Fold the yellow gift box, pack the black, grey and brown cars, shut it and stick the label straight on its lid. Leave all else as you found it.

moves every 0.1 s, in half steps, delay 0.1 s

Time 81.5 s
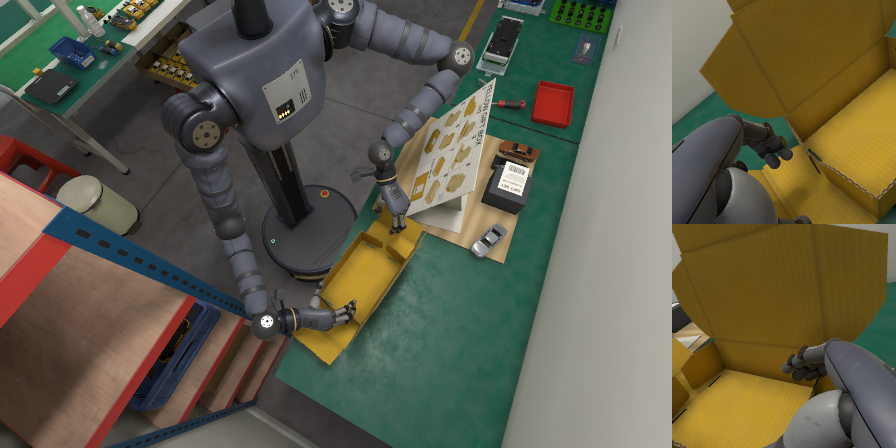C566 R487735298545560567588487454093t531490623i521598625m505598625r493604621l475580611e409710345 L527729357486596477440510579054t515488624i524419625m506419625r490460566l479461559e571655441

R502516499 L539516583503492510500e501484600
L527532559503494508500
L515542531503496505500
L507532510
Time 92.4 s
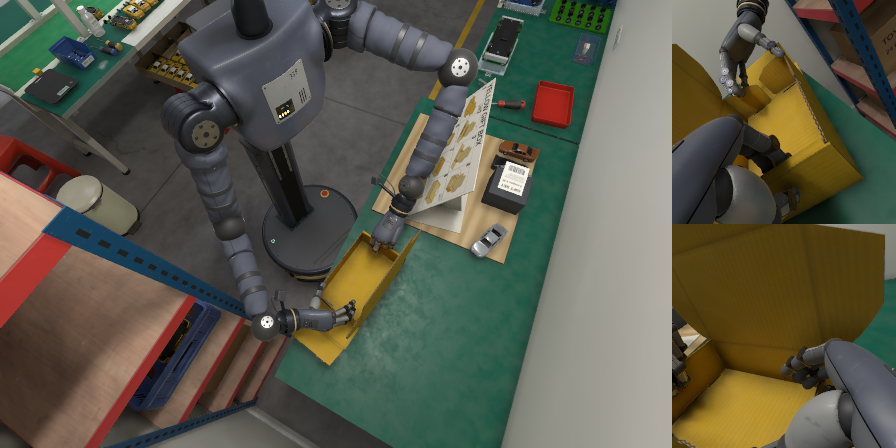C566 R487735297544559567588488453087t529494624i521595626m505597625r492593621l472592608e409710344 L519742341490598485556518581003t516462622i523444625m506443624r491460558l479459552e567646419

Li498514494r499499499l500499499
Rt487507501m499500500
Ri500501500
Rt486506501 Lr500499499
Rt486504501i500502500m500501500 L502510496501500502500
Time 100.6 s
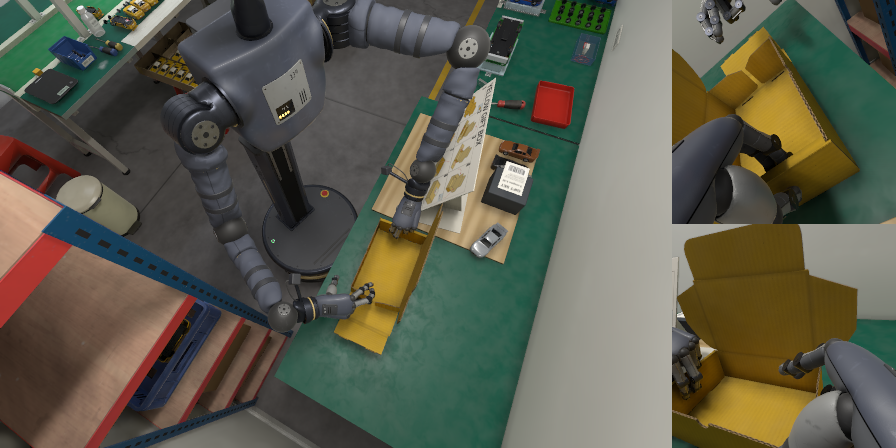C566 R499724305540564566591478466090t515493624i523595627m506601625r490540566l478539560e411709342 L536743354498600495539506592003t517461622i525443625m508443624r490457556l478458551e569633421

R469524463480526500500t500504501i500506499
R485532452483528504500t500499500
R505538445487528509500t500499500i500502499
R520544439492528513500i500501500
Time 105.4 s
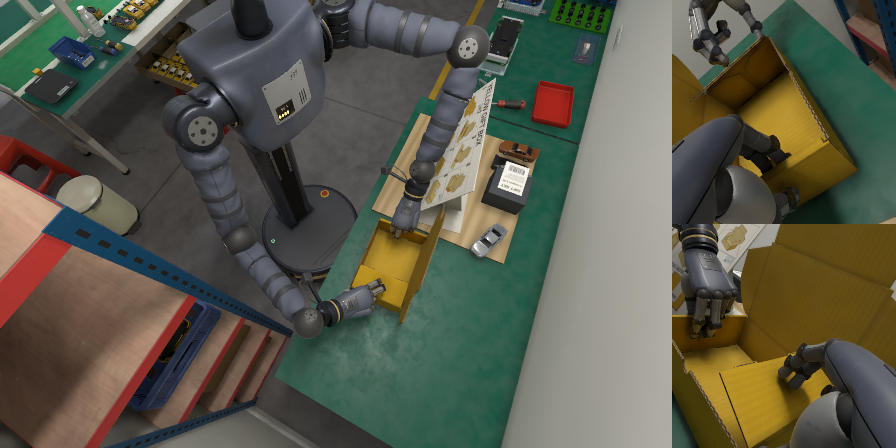C566 R508732303528587541591462519066t515507624i524590625m506586625r490540566l479539559e420705332 L535743355498600495540506592003t515461622i524443625m504443624r490457556l478458551e569633421

R501516492492486499500i500498500
R500510490494492502500m500501501
Ri500499500
R502504496498500501500
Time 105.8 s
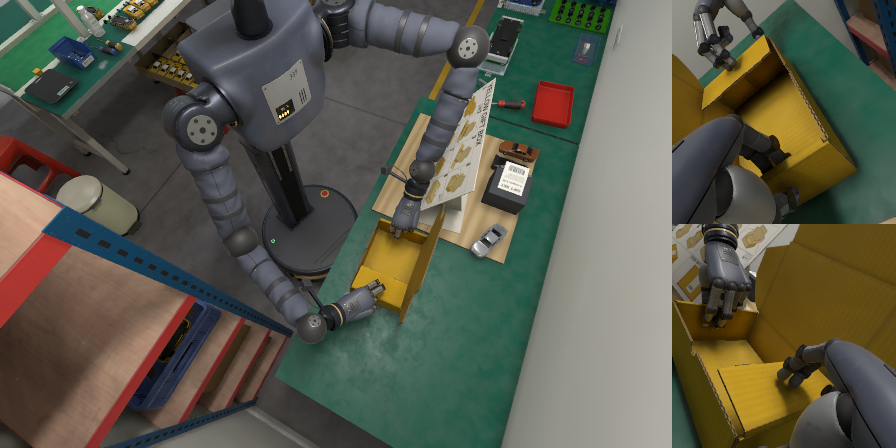C566 R508734302526589538588462529066t515507624i524587625m507588625r490540566l479539559e422703330 L535743355498600495540506592003t515461622i523443625m504443624r490457556l478458551e569633421

hold
hold
R508508497494492502500t500509500i500492500m499492500
R513512498488482501500t500512500i500488500m499488500
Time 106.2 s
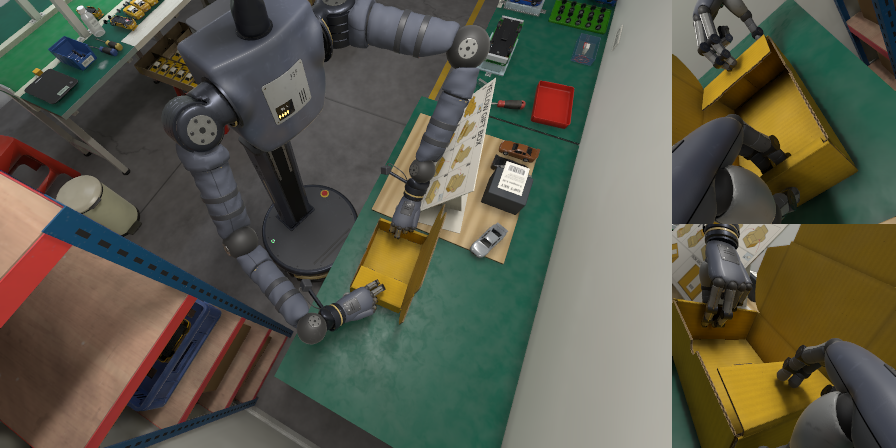C566 R508734302526589538587462530065t515507624i524586625m507588626r490540566l479539559e422703330 L535743355498600495540506592003t515461622i523443625m504443624r490457556l478458551e569633421

R513516498485476496500t500512500i500488500m499488500
R510520497485470493500t500510500i500488500m500488500
R508520497484468492500t500509500i500489500m500501500
R508518497486468490500t500509500i500494500
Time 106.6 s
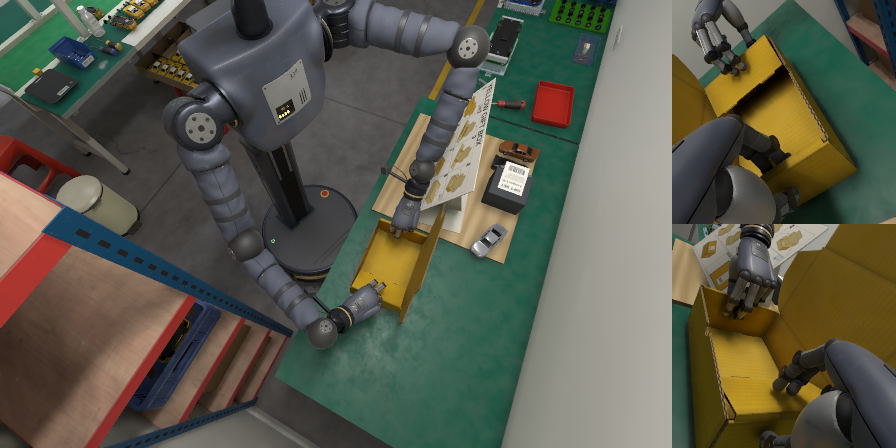C566 R510737301524592532577462551038t515521624i524571626m506577626r490540566l479539559e427700326 L535743355498600495540506592003t515461622i523443625m504443624r490457556l478458551e569633421

R508518494489466488500t500499499i500500499m500497499
R507518490491466487500t501501499i499498499m500492499r500500499l500500499
R506518488496466491500t501501499m500492499r500500497l500500498
R503516490500466497500t501504499i500496499m500495499l501500497
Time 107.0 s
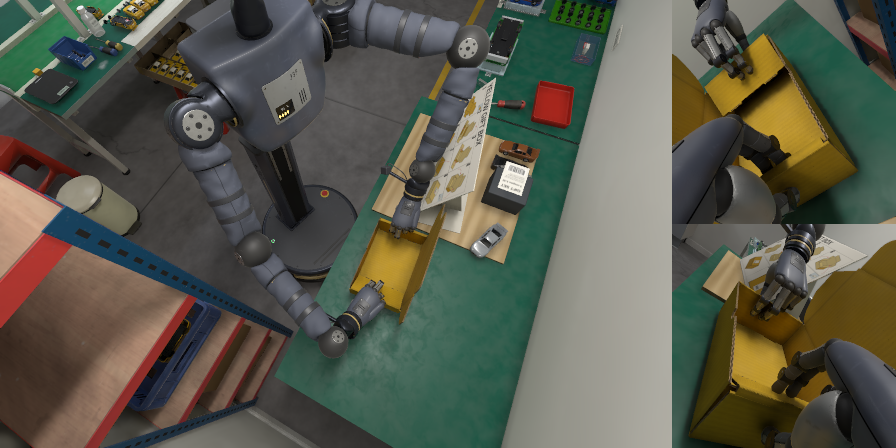C566 R511740300525592531560461570033t515524624i524569625m506575625r490540566l479539559e434695321 L535743355498600495540506592003t515461622i523443625m504443624r490457556l478458551e569633421

R504522495500474500500i500495499r500500497
R502524496500482500500r500500497l501501498
R499516498500490503500t500503500i499494500m500497500l500501498
R502502499501504502500t500504500m500497500r500501497l500501498 L500502497500500500500
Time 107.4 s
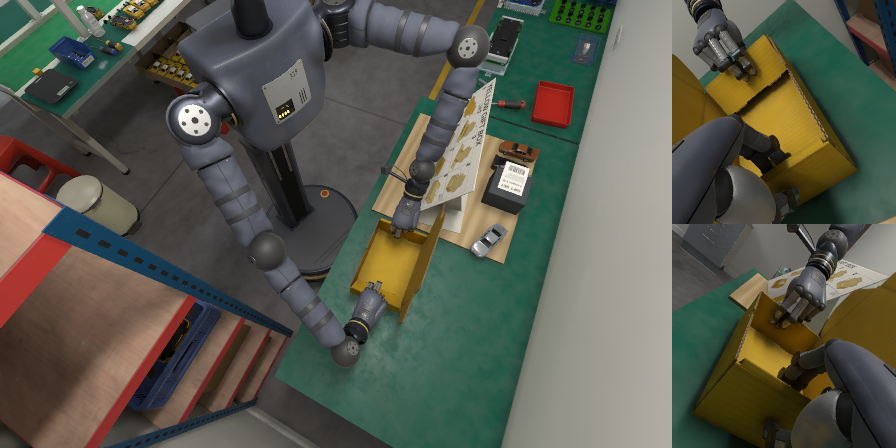C566 R512742300521591536542458580027t516527623i524568625m506571624r490541561l479540556e447684315 L535743355498600494539506592003t515461622i523443625m504443624r490457556l478458551e569633421

Rt500505499i499493499m500496499l500500498
Rt500507498i500492498m500496499r499500497l500500498
Rt500506499m500496499r499501497l500501498 L502502499
Rl500501498
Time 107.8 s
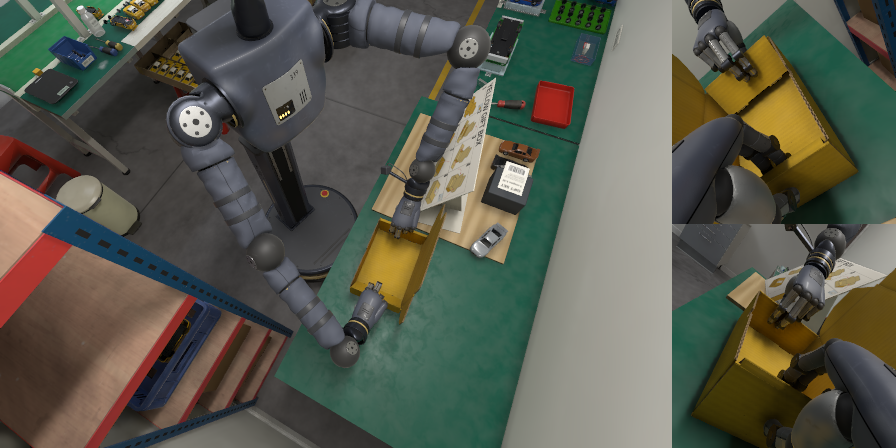C566 R512742300521591536544458579021t516530623i524565625m506568624r490541559l479540553e445685316 L535743354498600494540506592004t515462622i523443625m504443624r490457556l478458551e569633421

Rt500504499i499494499m500498500
Rt500503499i499495499r500501499l500501499
hold
Rt500505499 Lt501475488m501512494
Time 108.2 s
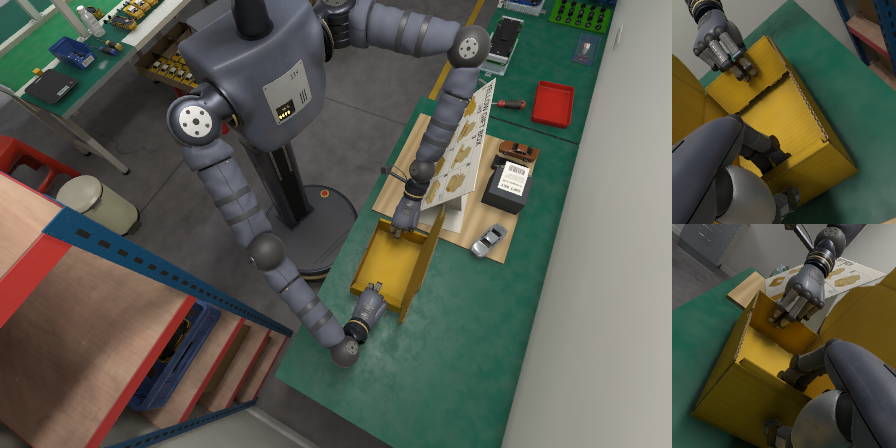C566 R512742300521591536545458579020t516530623i524564625m507567624r490542557l478541552e445685316 L535743354498600494540506592004t515462622i523443625m504443624r490457556l478458551e569633421

R499506498498498501500t500504500 L503506500t500481492i498510496m501509496
R496512498498494504500 L504512502503500500500t500485494i499508497m501507497
R496514498t500504499i499494499m500498500 L504514502t499488496i499507498m500506498
Rt500505499m500497500 Lt499490497i499506498m500505499
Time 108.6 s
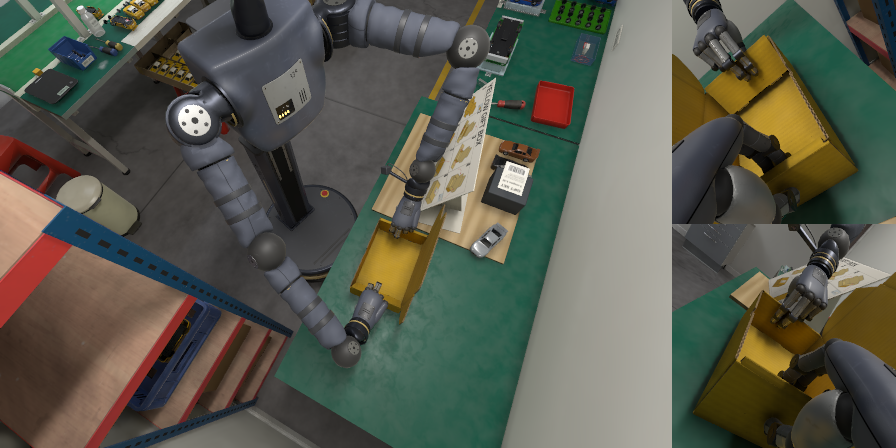C566 R512742299520591535543460581019t516531623i524565625m507567624r490543556l478542551e447684315 L535743355498600495540506592004t515462622i524443625m506442624r490457556l478458551e570634421

Ri499492498m500497499 Lt499491497i499505498m500504499
Rt500504499i499493498 Lt499492497
Rt500502499i499495498m500498499 L502512503t499493498
R497518502500500503500t500501500i500498500m500499500 Lt499494498
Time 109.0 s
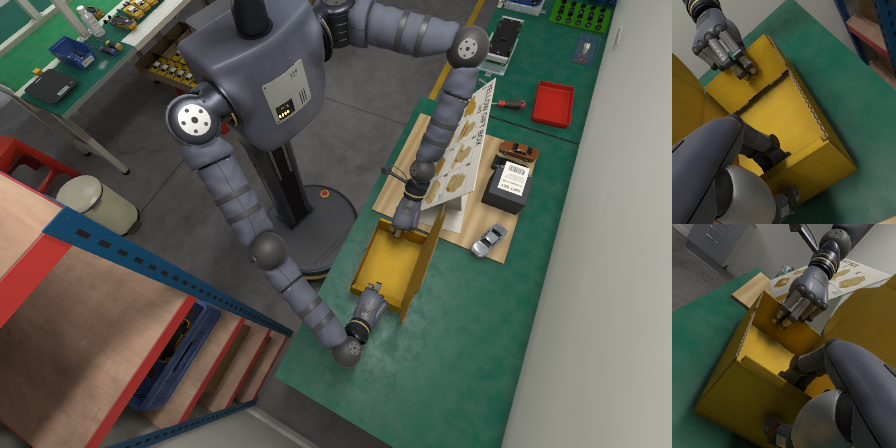C566 R512742299520591535543460581018t516532623i524564626m507566624r490543556l478542551e447683315 L535743355498600495540506592005t515462622i524442625m506442625r490457556l478458551e569634421

R498524504498500504500t500499500i500501500m500501500 Li499505499
R499528506499500506500t500498500i500502500m500502500 Lt499494498i499504499
R499532508t500497500i500503500m500503500 Lm500504499
R500534510500500507500t500496500i500503500m500504500
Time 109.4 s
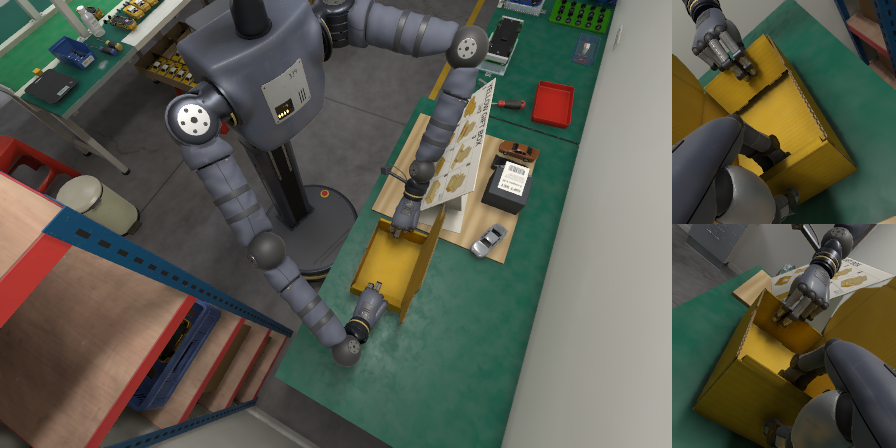C566 R512742299521592533542461582022t516530623i524567626m507568625r490543556l478542551e447684315 L535743355499600495540506592005t514462622i524442625m506442625r490457556l478458551e569634421

R499536513500500510500 Lm500504498
R498538511500500510500t500499500 Lt500495499
R498538511m500499500r500500502
hold
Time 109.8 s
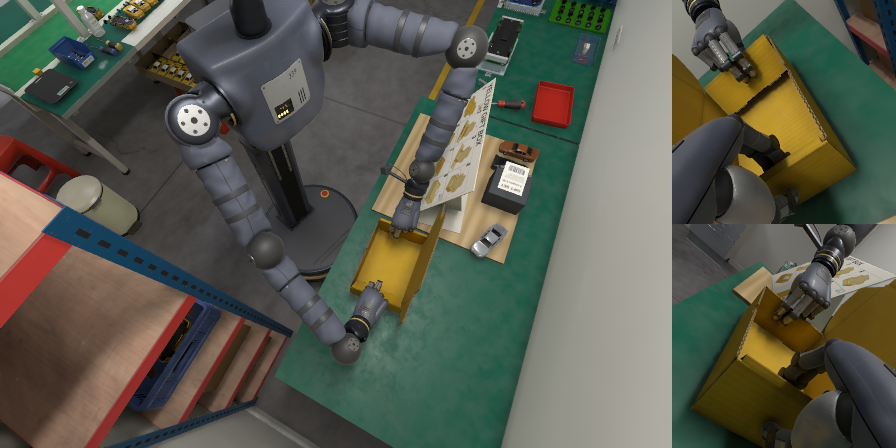C566 R513743300522592531542462582028t516527623i524570626m507571625r490543555l478542551e446685316 L535743355499600495540506592005t514462622i523442625m506441625r490457556l478458551e569634421

Rr500500503
Rm500499500 L504510502
R497536510i499500499
Rr500499503 Lt501495498
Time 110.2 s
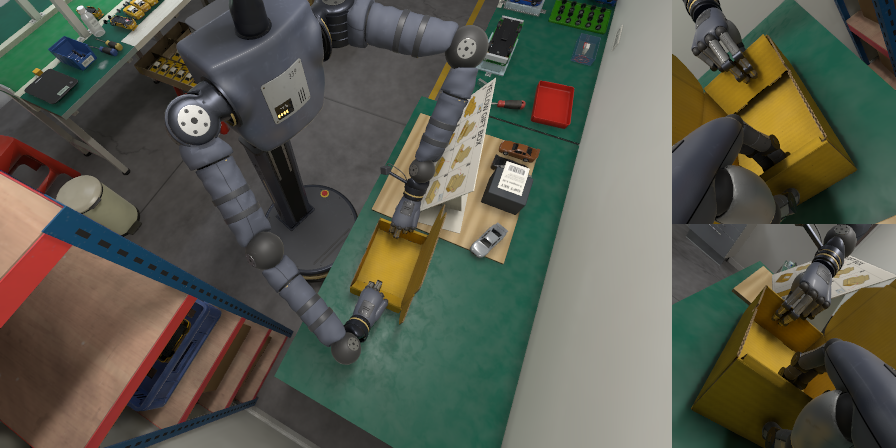C566 R513743300522592531542462582028t516527623i524570626m507571625r490543555l478542551e445686316 L535743355499600495539506592005t514462623i523442625m506441625r490457556l478458551e569634421

R499538513m500498500r500499504
R500538514i500499500
R500540514
hold
R499538513 Lt502494498
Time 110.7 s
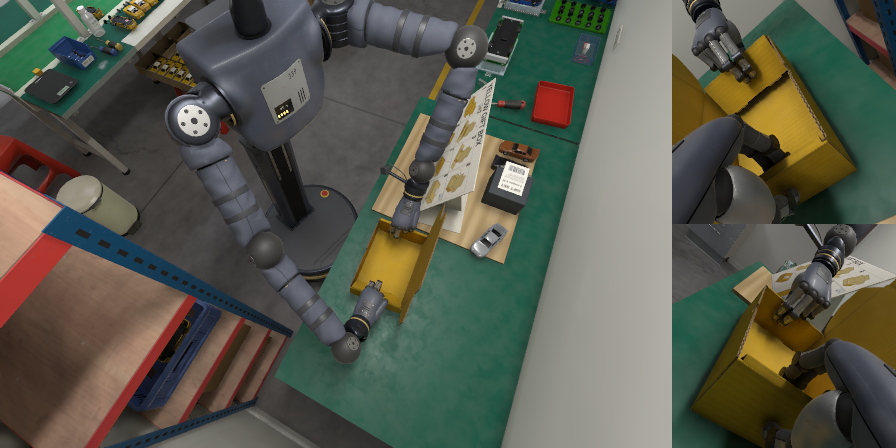C566 R513743300522592531542462582028t516527623i524570625m507570625r490543555l478542551e445686316 L535743355499600495540505592005t514462622i523442625m506441625r490457556l478458551e569634421

hold
hold
R497508507496500515500t499497501i500497500m500497500r500498511l501497508
R496490505487500519500i500496500m500496500r500497510 L504510502
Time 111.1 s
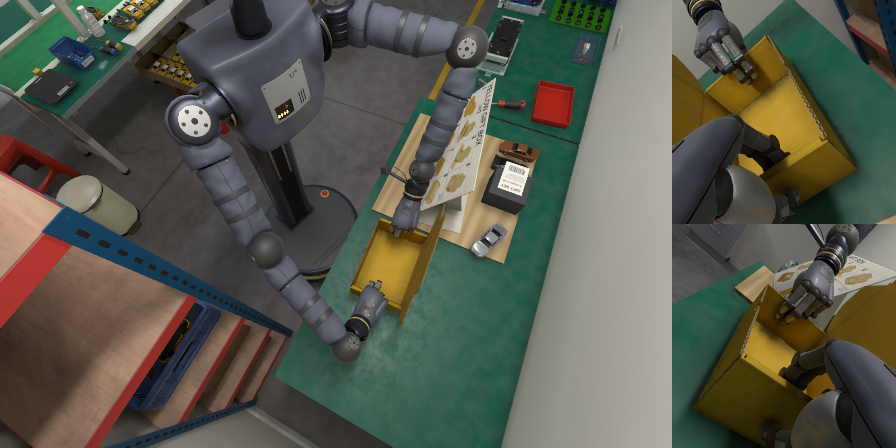C566 R513744300522593531542462582028t516526623i524569625m507569625r490543557l478542551e446686317 L535743355499600495540505592005t515462622i523442625m506441625r490457556l478458551e569634421

R498486504486500515500i500496500m500496500r500498507
R500488503491500509500i500496500m499500500r500500502
R500494497493500507500i500495500m500501500l500500501
R501500494492500506500t500501500i500499500m500499500 L502510503
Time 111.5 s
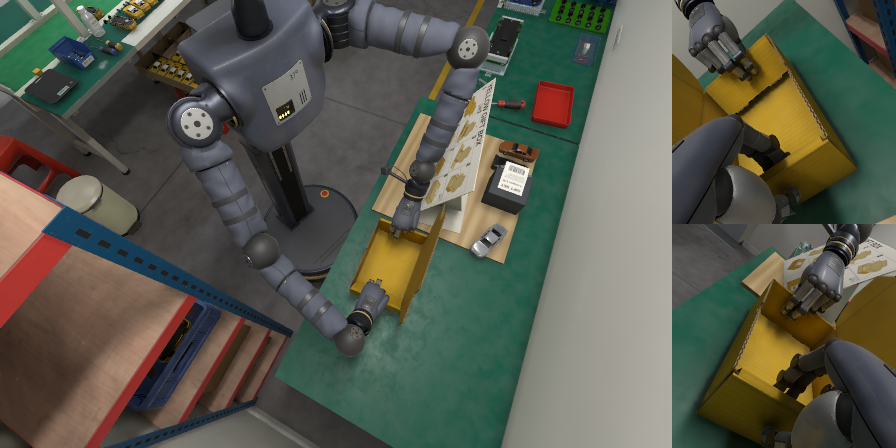C566 R512741301513597523546474585027t515524624i524565625m507566625r490540566l479539559e441690318 L536743355499600495540505592005t515462622i524442625m506442624r490457556l478458551e569634421

R499504496493500505500t501510498i499496498m500495498r500500499l500500499
R499504496493500505500t502521494i498491496m499489496r500500497l500500498
R499504496493500505500t503530489i498485495m499485494l501500497
R500504497t503525489i498486495m499486494r500500497
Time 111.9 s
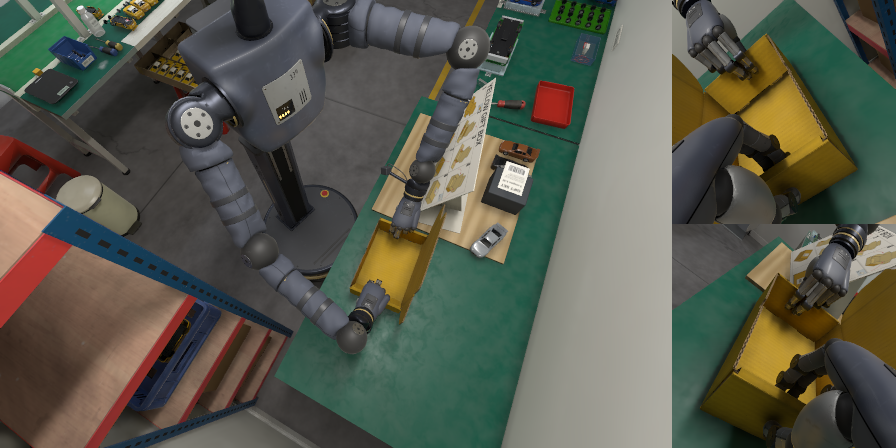C566 R511742300509598517547481586016t516532623i523563624m506564624r490540565l478539558e440690318 L536743355499600495540505592005t515462622i524442625m506442624r490457556l478458551e569634421

R503504500498500501500t502520492i499489497m500489496r500500497l501501497
Rt502520492i499489497m500489496
Rt502521491m500488495r500500497l500501498
Rt503523490i498487496m499487495r500500497l500500498
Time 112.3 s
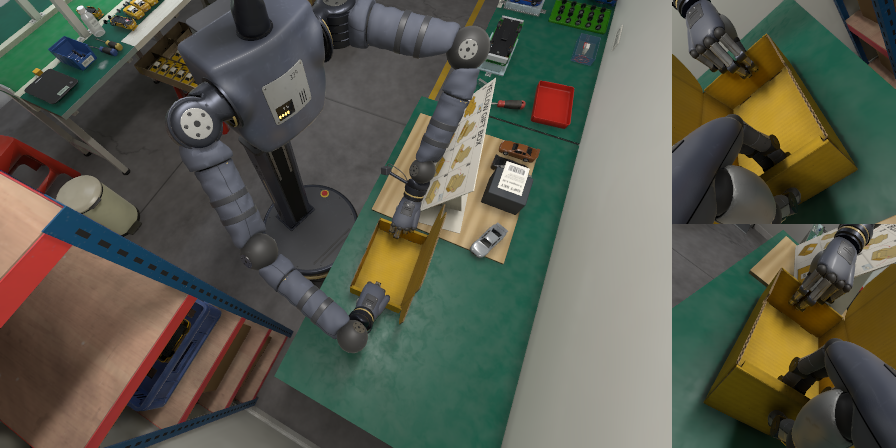C566 R511742299508599515547483587004t516538622i523557624m507558623r490540561l479540555e440690318 L536743354499600495540505592005t515462622i524442625m506442624r490457556l478458551e569634421

R500502500502500499500t503525489i498487495m498486494l500500498
R500502500508500497500i497486495r500501497l500501498
R500502497513500493500
R500502497516500491500
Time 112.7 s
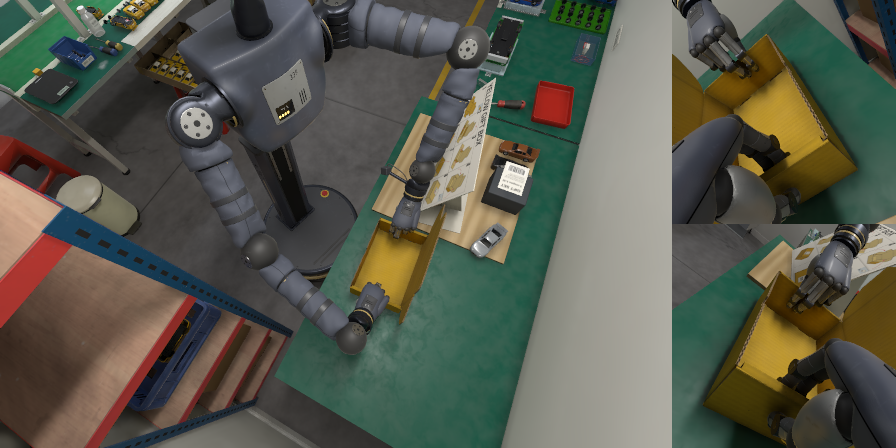C566 R511742299510598519547479586003t515538622i523556624m504557624r490541558l479541552e440690318 L536743354499600495540505592005t515462622i524442625m506442624r490457556l478458551e569634421

R500502497516500491500i498486494m501485493r500501498l500501499
R502504496514500492500
R503504498511500495500 Lt502494498i500503499m499505498
R503502500508500497500m499485492r499501499
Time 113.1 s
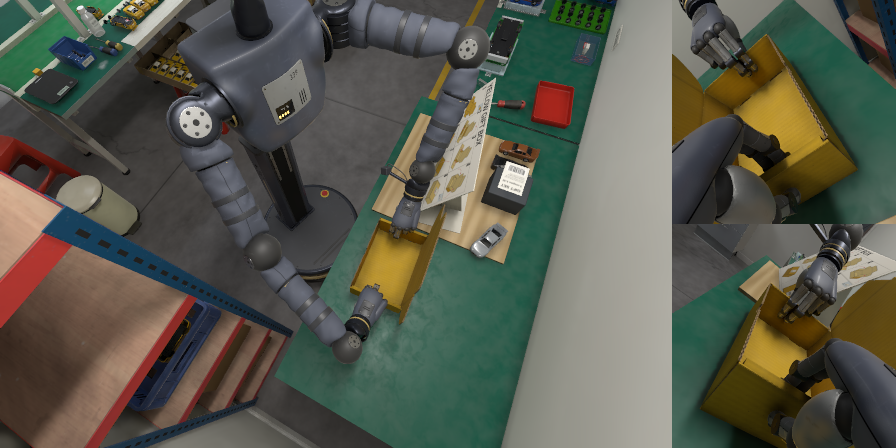C566 R511742299516594529545467583003t516539622i522556625m507558625r490542556l478542551e443687316 L536743354499600495540505592005t515462622i524442625m506442624r490457556l478458551e569634421

hold
hold
R504510502487500507500
R503516505477500512500
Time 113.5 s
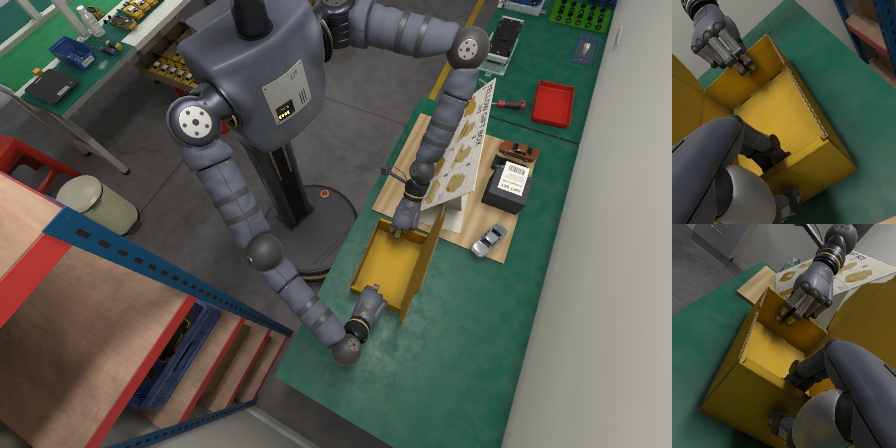C566 R511742299516594530544466583003t516539622i522556625m506558625r490543556l478542551e444686316 L536743354499600495540505592005t516462622i524442625m506442624r490457556l478458551e569634421

R503524505478500511500
R502532503484500509500
R501538502489502508500
R501544502491502509500
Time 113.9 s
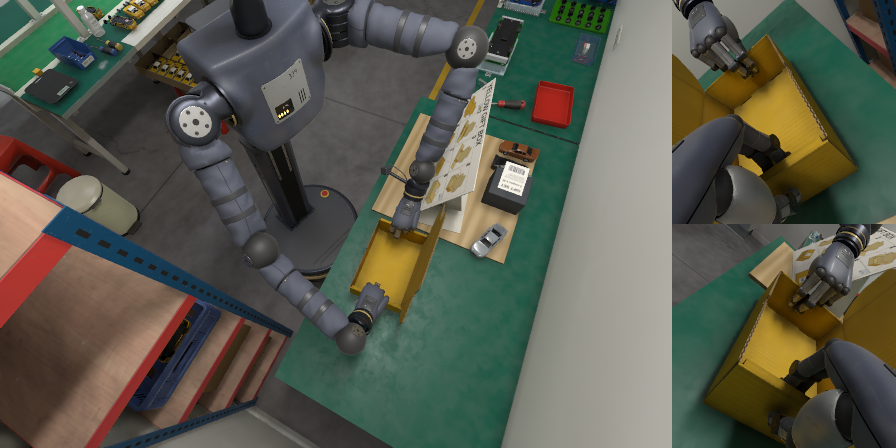C566 R511743299511598517546480587003t516539622i522556625m506558624r490543556l478542551e441689317 L535743355499600495540505592005t516462622i524442625m506442624r490457556l478458551e569634421

hold
hold
hold
hold
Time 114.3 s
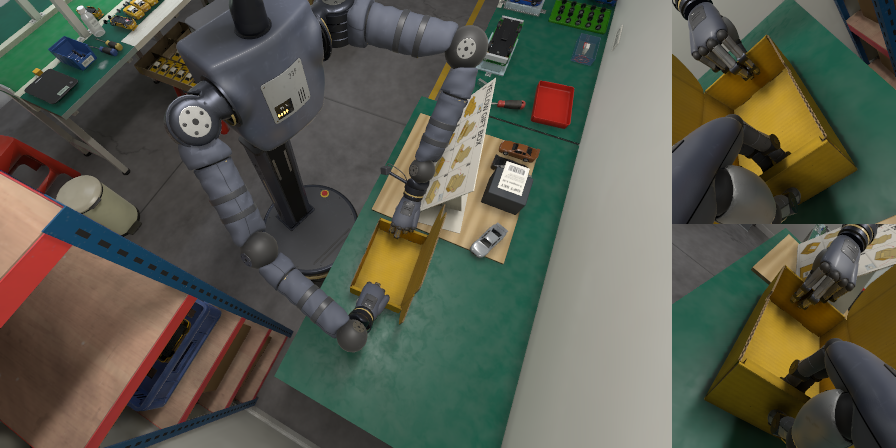C566 R511743299509599513546484587003t516540621i522557625m507558625r489543556l478542551e441690318 L535743355499600494540506592006t515462622i524442625m505442625r490457556l478458551e569634421

hold
R501546502499502506500
R501548502497502507500
hold
hold
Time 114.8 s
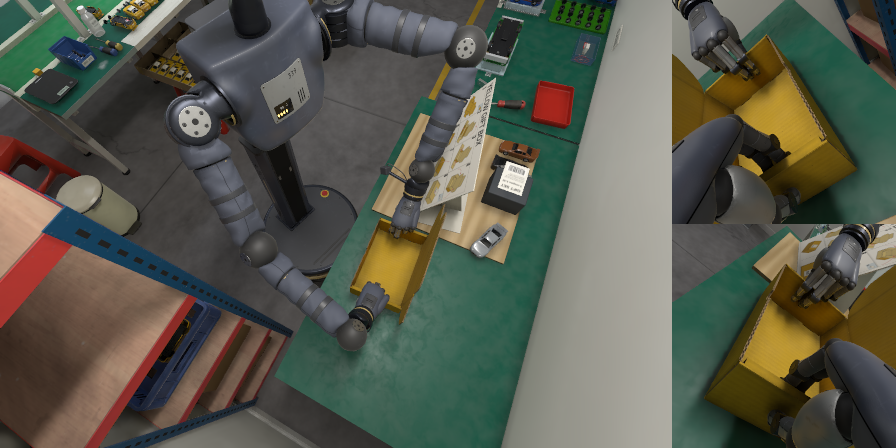C566 R511743299510599512546485587003t516539622i522557625m507558624r489543555l478542551e441690318 L535743355499600494540506592006t515462622i524442625m505442625r490457556l478458551e569634421

R501552502
R502556503
hold
hold
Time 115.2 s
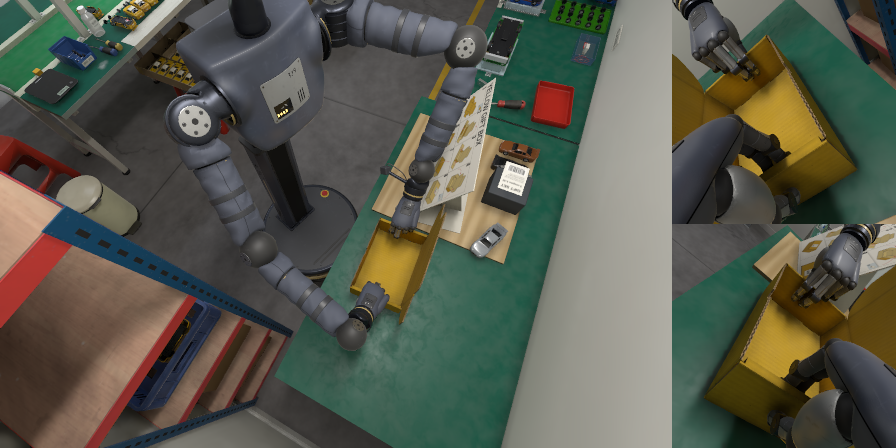C566 R511743299510599512546485588003t516539622i522557625m507558624r489543555l478542551e441690318 L535743355499600494540506592006t515462622i524442625m505441625r490457556l478458551e569634421

hold
hold
hold
hold
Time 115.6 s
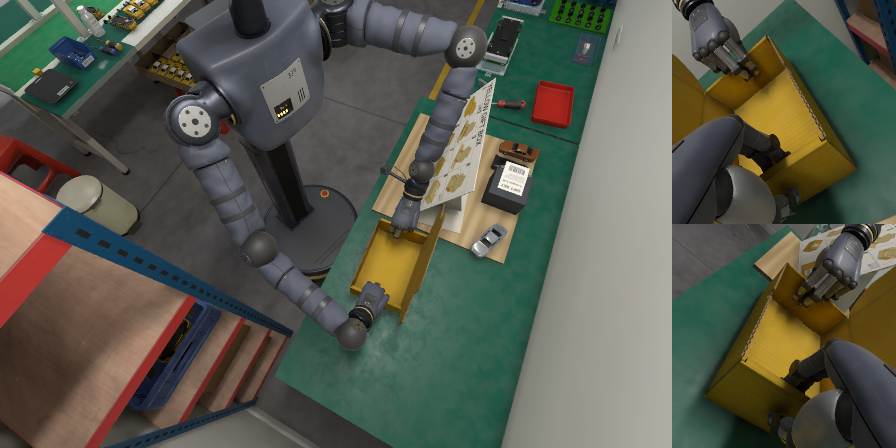C566 R511744299510599511546485588003t516539622i522557625m507558624r489543555l478542551e440690318 L535743355499600494540506592006t515462622i524442625m505441625r490457556l478458551e569634421

Lt503494498
hold
hold
hold
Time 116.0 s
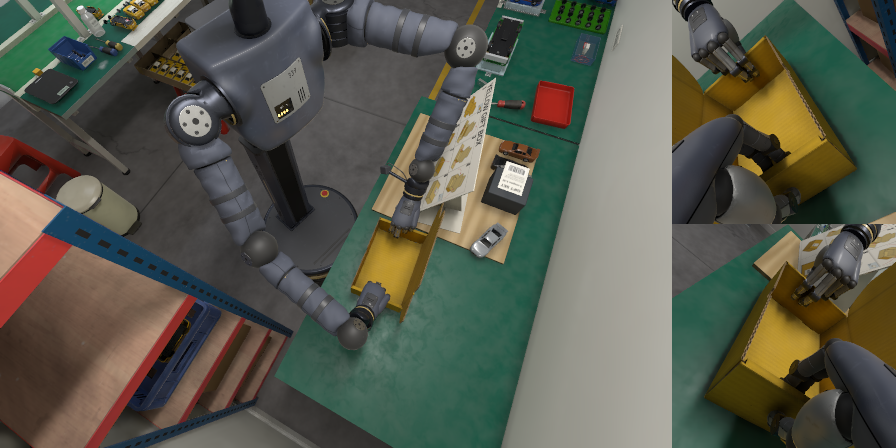C566 R512744299510599511546485588003t516539622i522556625m507558624r489543556l478542551e441690318 L535743355499600495540505592006t516462622i524442625m505442625r490457556l478458551e569634421

R497536502500502510500t503524489i499486494m499486493 L505508494502496503500t503491498i499505499m500506498
R496522501498502511500t502521491i499487495m499487494 L507506490t504484494i498508497m500509496
R496512501498502511500t502520492i499488495m498488495 L507506490501496502500t504482493i498508497m500509496
R496504501499502508500t502519493i498489496m498489495 L504506492500498500500t503481492i498508497m500509496
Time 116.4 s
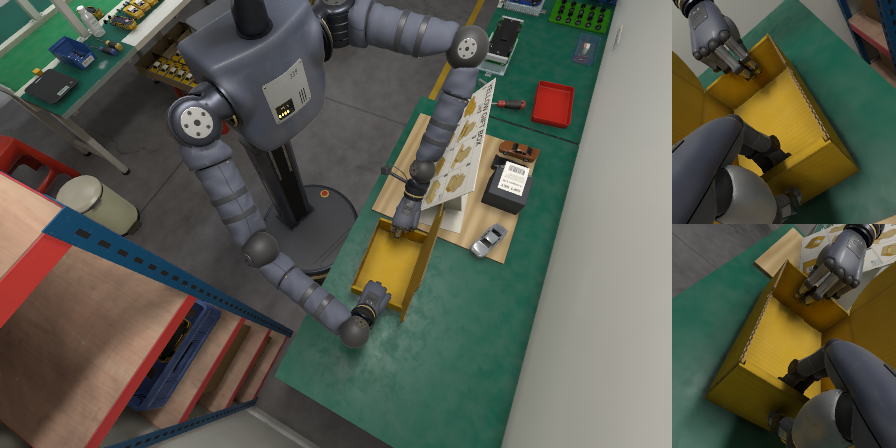C566 R512744299508599510546488588003t516539622i524556625m507558624r489543556l478542551e440691318 L536743355498600495538505592005t517463623i524444625m506443624r490457556l478458551e569634421

R487504499498506504500t502518493i498490496 L503506490499502498500t502480492i499507498
R480506500497512500500 L504506485498506497500t502481492
R471506501495516496500t503518493m499490495 L502506482498510497500
R464506501494520495500t503517493 L500506480498514494500
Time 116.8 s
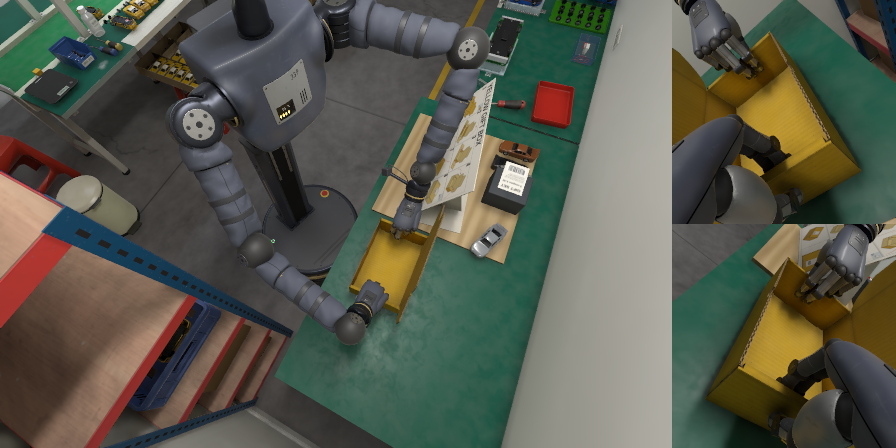C566 R510743299508599507552490585004t515538622i524556625m506558625r489543556l478542551e436693319 L536744353500600495541505591004t517463623i524444625m506444624r490457556l478458551e569634420

R461506504494524495500i498491496 L499506478497516492500
R458506503493526493500 L500506476494516492500
R457506506491528491500 L499506474493518493500
R456506507491528491500 L497506472493520493500
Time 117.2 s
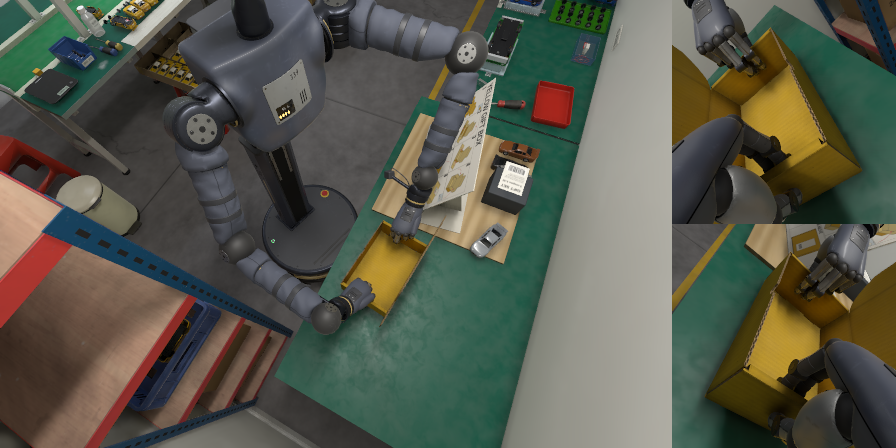C566 R502743300514599499566492575004t515538622i523556625m505558625r489543556l478542551e421700324 L536744349504600491552505585004t517463622i524444625m506443625r490457556l478458551e569636420

R457504509490530493500 L497506472494520492500
R460504509490530493500 L496506471494520492500
R460504509491528494500 L495506469493520493500
R463504510489526495500 L495506472491518494500t502480492i499505498m499510495
